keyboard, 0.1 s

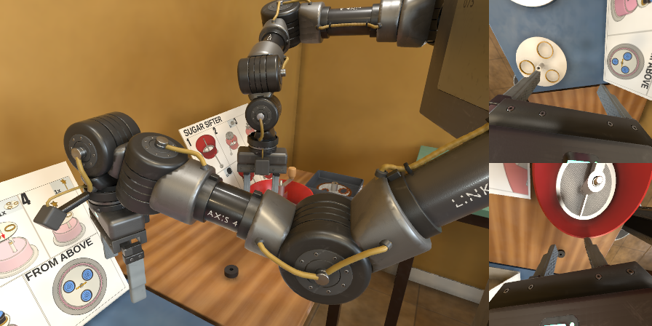R 47 374 706, 1 100 0, 100 -1 -5, 52. L -181 353 417, 0 100 0, -61 0 79, 110. Base. Camera 528, 1 38 93, 100 -2 0

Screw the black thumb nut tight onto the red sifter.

R> a13 f10 s20 q8
